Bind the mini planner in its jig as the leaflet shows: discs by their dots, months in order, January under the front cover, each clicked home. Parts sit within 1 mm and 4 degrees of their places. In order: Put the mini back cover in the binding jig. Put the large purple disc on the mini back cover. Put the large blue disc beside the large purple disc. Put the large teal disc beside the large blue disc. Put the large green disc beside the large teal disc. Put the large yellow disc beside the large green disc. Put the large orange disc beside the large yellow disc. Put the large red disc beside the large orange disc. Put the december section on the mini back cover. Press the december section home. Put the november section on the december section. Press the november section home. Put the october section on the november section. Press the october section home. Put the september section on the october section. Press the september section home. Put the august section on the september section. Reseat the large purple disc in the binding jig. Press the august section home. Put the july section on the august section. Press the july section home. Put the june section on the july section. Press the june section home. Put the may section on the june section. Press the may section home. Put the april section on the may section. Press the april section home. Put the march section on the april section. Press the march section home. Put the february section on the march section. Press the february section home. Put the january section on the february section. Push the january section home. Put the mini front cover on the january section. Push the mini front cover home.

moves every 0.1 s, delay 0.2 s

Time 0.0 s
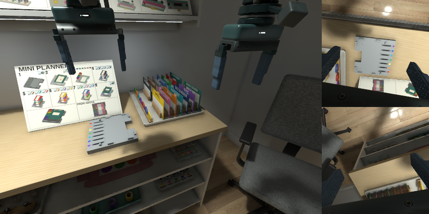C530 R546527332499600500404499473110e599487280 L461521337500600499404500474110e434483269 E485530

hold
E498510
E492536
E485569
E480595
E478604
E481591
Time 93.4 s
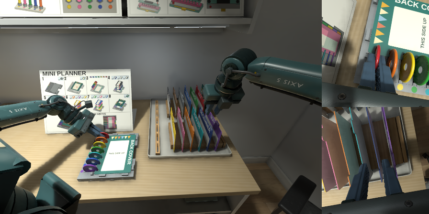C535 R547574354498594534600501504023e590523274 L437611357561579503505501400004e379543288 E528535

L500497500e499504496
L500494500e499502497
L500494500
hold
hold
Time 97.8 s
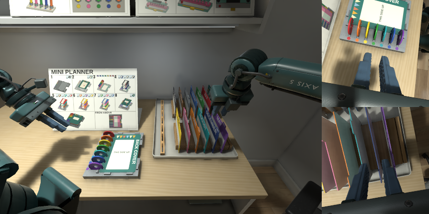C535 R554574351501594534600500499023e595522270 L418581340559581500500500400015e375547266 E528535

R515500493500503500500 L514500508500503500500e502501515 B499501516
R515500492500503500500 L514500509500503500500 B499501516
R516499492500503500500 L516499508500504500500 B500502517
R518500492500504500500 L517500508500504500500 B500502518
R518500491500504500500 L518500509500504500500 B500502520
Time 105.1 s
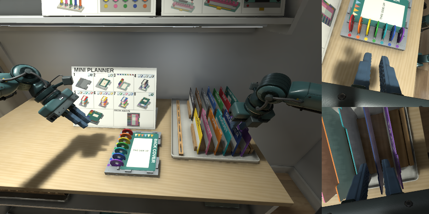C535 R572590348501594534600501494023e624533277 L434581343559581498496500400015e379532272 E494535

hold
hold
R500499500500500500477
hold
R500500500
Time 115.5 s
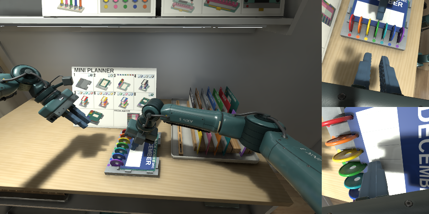C535 R470612342458591502590542495000e564561314 L434581343559581498496500400015e379532272 E494535

R500509500
R499512500
R498515500
R498517500
hold
R498516500
R499511500 L499502502
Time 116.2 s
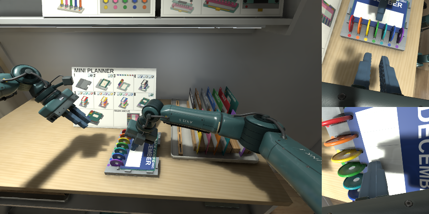C535 R470612343457590502590543496000e563562315 L434581344559581498496500400015e379532273 E494535

R500503500
R501488500
R503473502500500500524
R510467507501500499500
R519473514502501497500
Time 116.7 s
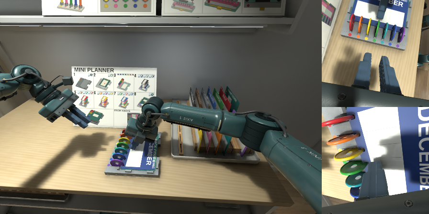C535 R471606342458591502591542495003e564559315 L434581343559581498496500400015e379532272 E494535

R531478523503501496500
R541479530504501495500
R546479534504501494500
R547479535504501493500
R547478536505502493500
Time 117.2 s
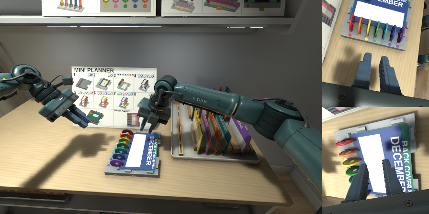C535 R489594355465594508594535496024e573550315 L434581343559581498496500400015e379532272 E494535

R548478536505502493500
R549481535505501493500
R550484535505501493500
R551488535506502492500
R553491534506502491500
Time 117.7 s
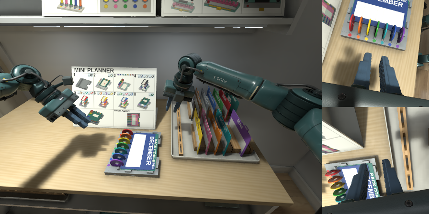C535 R515583375478596517597523496024e581541314 L434581343559581498496500400015e379532272 E494535

R553493534506502491500
R554494534506502491500
R553494533506502491500
R550495531506502492500
R539496525505501493500
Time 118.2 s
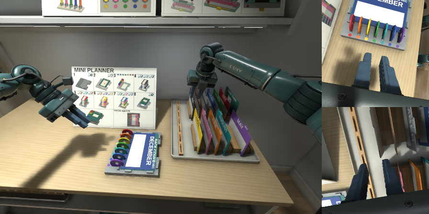C535 R545579394495596528600507494024e583537313 L434581343559581498496500400015e379532272 E494535

R528497517504501495500
R514498509503500497500
R505499504
R501500501
hold
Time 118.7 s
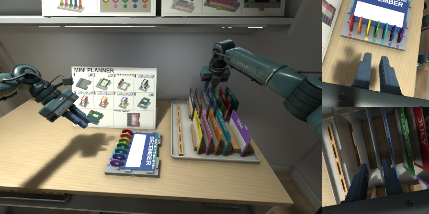C535 R558577402502594534600500494024e582535313 L434581343559581498496500400015e379532272 E494535

hold
hold
R500507501
R500514502
R500520502
R499522501
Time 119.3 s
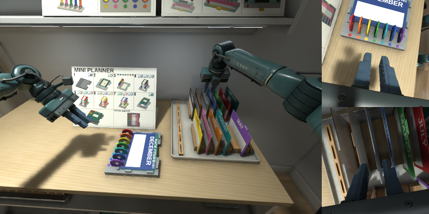C535 R558581402502594534600500494024e582537313 L434581343559581498496500400015e379532272 E494535

R499522500
R500519500
R501514500
R501508500
hold
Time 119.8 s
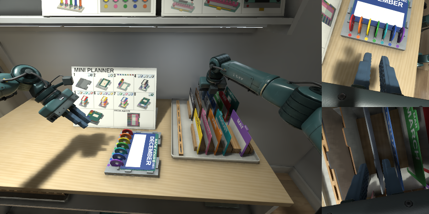C535 R558591402502594534600500494024e582542313 L434581343559581498496500400015e379532272 E494535

hold
R500500500499500501476
hold
R499500500500500500500
hold
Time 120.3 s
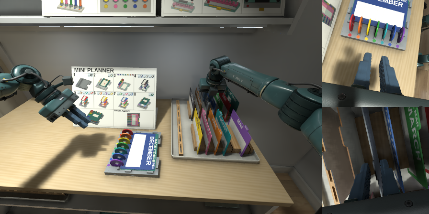C535 R558591402501594533600501493009e582542313 L434581343559581498496500400015e379532272 E494535

hold
hold
hold
R499490500
R499479499
R499467496503500501500
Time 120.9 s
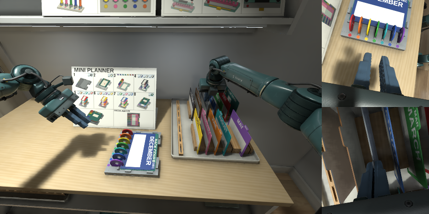C535 R558590402502594534600500493001e582541313 L434581343559581498496500400015e379532272 E494535

R498460493507500501500
R498457486512501501500
R497459480516501501500
R495458475519500501500
R492456472521500502500
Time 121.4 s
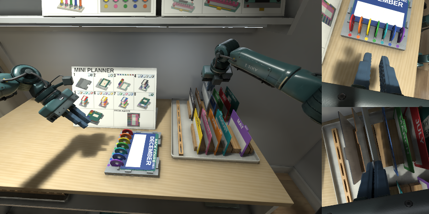C535 R557569396502587549600502493001e595535307 L434581343559581498496500400015e379532272 E494535

R485462470518500504500
R477473468512499507500e518494484
R468489467504498511500
R462504466497497513500
R459513466493496514500
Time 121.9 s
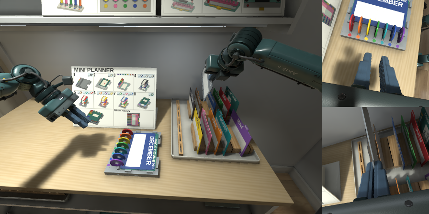C535 R547552380493571570599514495001e609532297 L434581343559581498496500400015e379532272 E494535

R458516467491495515500
R457517467491495515500
R458517467491496515500
R458517467491496515500e496509504
R459517467491495515500e495508504
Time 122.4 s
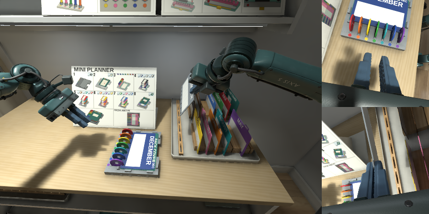C535 R524560361468575558591540498001e608537298 L434580343559581498496500400015e379532272 E494535

R459518467491495515500
R459518467491496515500
R461519469493496516500
R466523472494496517500
R473527477496497520500
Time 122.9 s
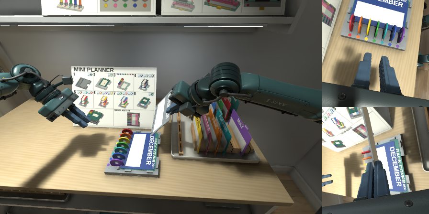C535 R500571342440569541574567496001e605545301 L434580343559581498496500400015e379532272 E494535

R480531482499498524500
R485534485501499526500
R488535486501500526500
R490529489501499522500
R492524491501499517500
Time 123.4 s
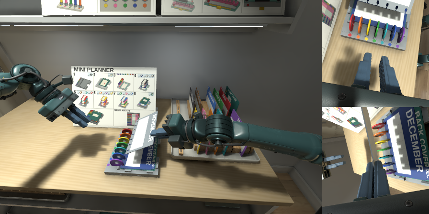C535 R491587333417540539542591497001e609567290 L434580343559581498496500400015e379532272 E494535

R494514494501500511500
R497506498
R500501500
hold
R500501500500500500500
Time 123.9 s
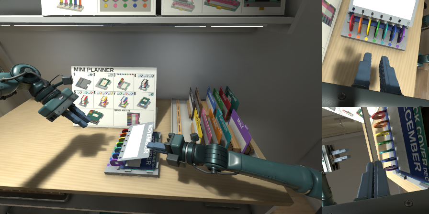C535 R489594331411525539526597498001e608578283 L434580343559581498496500400015e379532272 E494535

hold
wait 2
R501501501
R501503502e499504496
R501506502
R500507501501499501500
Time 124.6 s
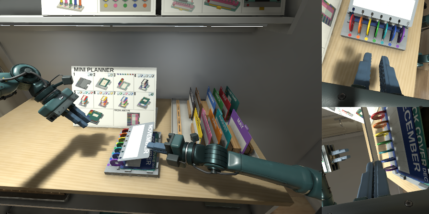C535 R489594331411525539526597498001e608579282 L434580343559581498496500400015e379532272 E494535

R500509500
R500512500500500500500
R499516499
R499517500
R500513500
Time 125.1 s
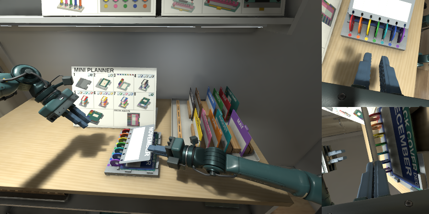C535 R489600332411524538525597498001e607581281 L434581343559581498496500400015e379532272 E494535

R500507500500500500522e498506496
R500503500
hold
hold
R500500500
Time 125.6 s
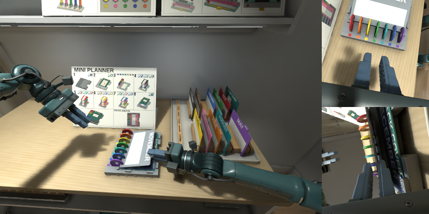C535 R489605332411524538525597498020e606583280 L434581343559581498496500400015e379532272 E494535

hold
R500500500500500498500
R500502500500500490500
R499503500499500482500
R499504500499500476500
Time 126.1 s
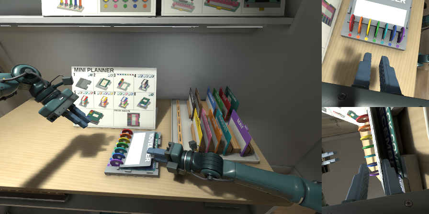C535 R489605332412527538528596498023e606583280 L434581343559581498496500400015e379532272 E494535

R501504500499500474500e486488526
R505503500499500480500
R509502500499500489500
R511502499
R512501500
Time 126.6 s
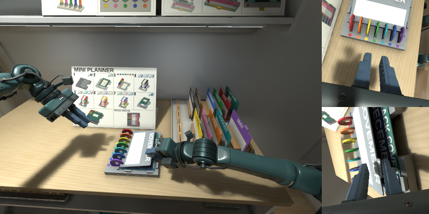C535 R490607331428559537562578497023e602578289 L434581343559581498496500400015e380532272 E494535

R512500500
R509497500500500500500
R505489500499500499500
R500483502498499497500
R495487508495496492500
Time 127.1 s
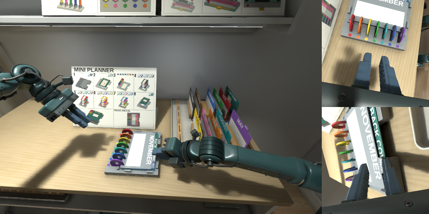C535 R496606331429560537564577496023e606575288 L434581343559581498496500400015e379532272 E494535

R491494513490493486500
R487499517486490481500
R486500519484489478477
R489499516486490481500
R492498511490492486500
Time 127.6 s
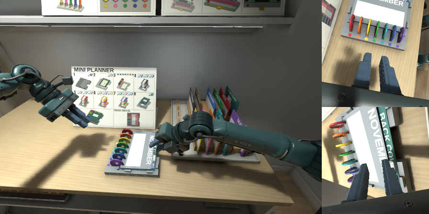C535 R491602338443580517581559494023e590565305 L434581343559581498496500400015e379532272 E494535

R496499506495496492500
R499500502498499497500
hold
hold
hold
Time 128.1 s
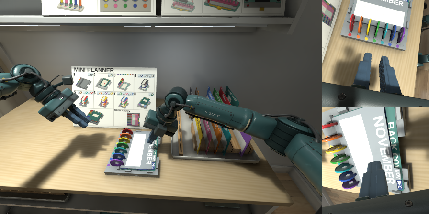C535 R488601342458591501590542496000e580561311 L434581343559581498496500400015e379532272 E494535

R493502500
R484505501
R472509501
R464513502
R467516502
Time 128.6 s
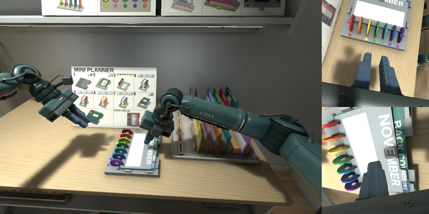C535 R481603342457590501590543495000e574562312 L434581343559581498496500400015e379532272 E494535

R476518501
R486518500
R494516500
R498514501
R498517501
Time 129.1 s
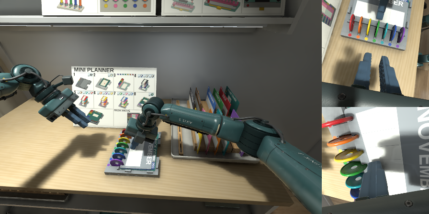C535 R470611343457590501590543495000e563565313 L434581343559581498496500400015e379532273 E494535

R498517501
R498516501
R498512500
R499506500
R500493500
R502478502500500500524
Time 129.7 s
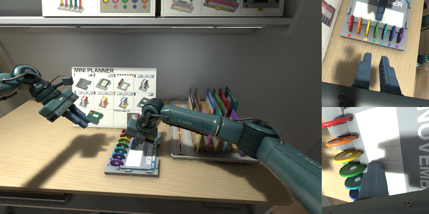C535 R470611343457590502590543495000e563565313 L434581344559581498496500400015e379532273 E494535

R507468507502500499500
R515469512502501498500
R526475522503501496500
R536479532505501493500
R542479537505501492500
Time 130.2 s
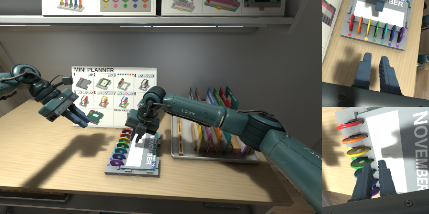C535 R475599346460591504591540496021e566558315 L434581343559581498496500400015e379532272 E494535

R545479539505502492500
R546479540506502492500
R546479540506501491500
R546482540506502491500
R547486540507502491500
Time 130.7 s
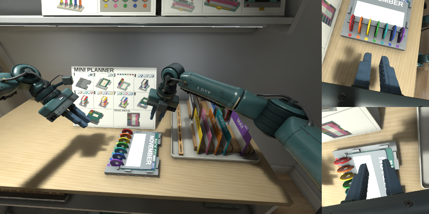C535 R498587367474595514596527497024e573547316 L434581343559581498496500400015e379532272 E494535

R549490540507502491500
R549491541507502490500
R548492540507502490500
R545493538507502491500
R538494532506501492500
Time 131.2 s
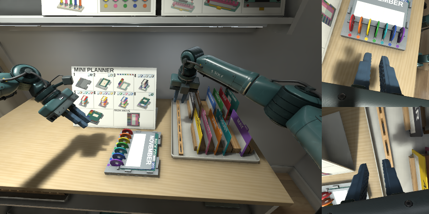C535 R525581389491596527599510496024e574540316 L434581343559581498496500400015e379532272 E494535

R528495523504501494500
R515497513
R505499505501500498500
R501500502501500499500
hold
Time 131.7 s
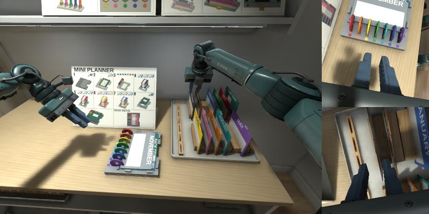C535 R540578402501594533600501494024e571537316 L434581343559581498496500400015e379532272 E494535

hold
hold
R500507500
R500514500500500501500
R500520500500500502500
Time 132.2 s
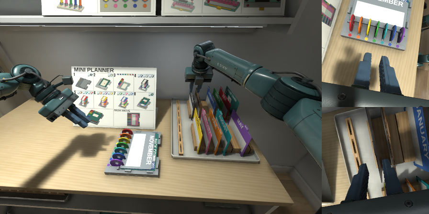C535 R540579402502594534600500494024e571537316 L434581343559581498496500400015e379532272 E494535

R500522500
R500523500
R500521500
R500514500
R500508500
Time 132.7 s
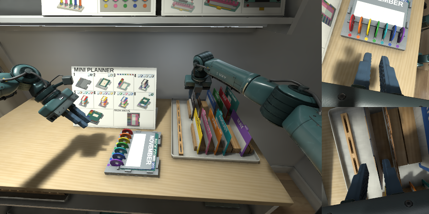C535 R540590402500594534600502494024e573543316 L434581343559581498496500400015e379532272 E494535

R500503500
hold
R500500500500500500476
hold
hold
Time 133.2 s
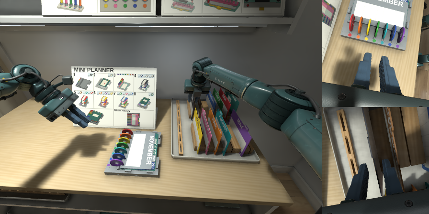C535 R540593402501594534600502494024e573544316 L434581343559581498496500400015e379532272 E494535

hold
hold
hold
hold
hold
